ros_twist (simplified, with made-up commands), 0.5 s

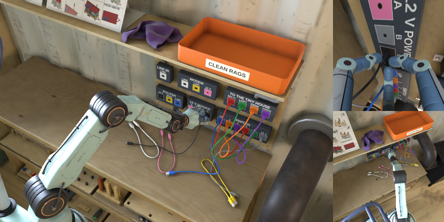R 713 -255 158, 86 -24 -45, 24 -59 77, 15, tips 0 -21 146, 8 4 143, -14 8 145. Base. Camera -349 -690 1298, 61 37 -70, 51 -86 0

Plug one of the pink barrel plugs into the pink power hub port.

twist: {linear: {x: -0.150, y: 0.077, z: 0.011}, angular: {x: 0.18, y: -0.01, z: 0.34}}
gripper: {position: 0.029}
thumb: {thumb_x: 0.000, thumb_y: 0.004, thumb_z: 0.002}
index: {index_x: 0.005, index_y: 0.003, index_z: 0.004}
middle: {middle_x: -0.002, middle_y: 0.002, middle_z: 0.002}
cmd_vel: {linear: {x: 0.000, y: 0.000}, angular: {z: 0.000}}
